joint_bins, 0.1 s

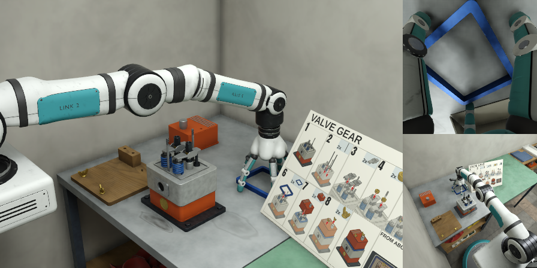R joints 7 85 26 0 67 83, 809 -88 16, 3 0 -100, 0 -100 0, 158, tips 0 -90 147, 86 -27 147, 53 73 147, -53 73 147, -86 -28 147. Torso joints 744. Base. Camera -161 -920 755, 59 69 -42, 75 -66 -1

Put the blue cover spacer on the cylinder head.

128 128 128 128 128 128 240 128 130 128 125 129 128 127 126 128 129 126 128 131 129 128 128 128 128 128
